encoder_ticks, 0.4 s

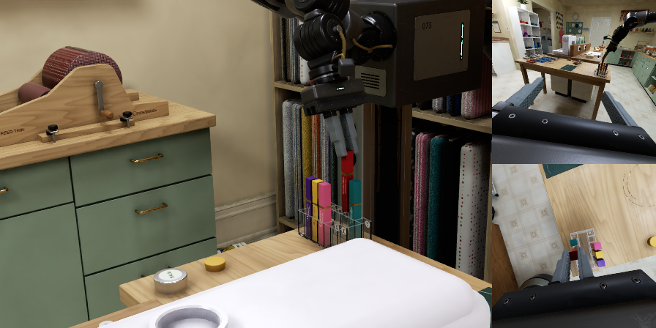R joints -19 119 6 82 -54 24 -73, 500 -675 174, 38 -3 -92, -9 -100 0, 15. L joints 41 8 -7 123 -78 -20 -115, 515 -5 227, 37 -93 -7, -92 -35 -16, 110. Torso joints 605. Camera 1431 -1518 534, -79 53 -29, 57 82 -5
1830,3400,2112,2981,1438,2323,1223,15,2520,2134,1964,3451,1163,1824,745,110,605

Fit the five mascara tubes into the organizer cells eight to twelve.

1833,3393,2112,2989,1442,2312,1225,0,2519,2134,1964,3451,1163,1824,745,110,605
